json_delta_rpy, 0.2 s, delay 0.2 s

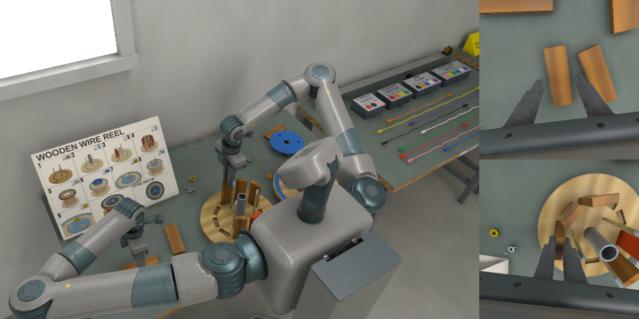R 490 -46 985, 0 0 -100, -100 -4 0, 13. L 399 355 893, 0 0 -100, -100 6 0, 62. Base. Camera -363 559 2115, 57 -43 -69, -54 -84 8

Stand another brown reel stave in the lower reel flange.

{"right": {"position": {"x": 0.1, "y": 0.9, "z": -5.5}, "grip": 0.00}, "left": {"position": {"x": 0.0, "y": 0.8, "z": -10.6}, "rotation": {"roll": 0.0, "pitch": 0.2, "yaw": -0.6}}}
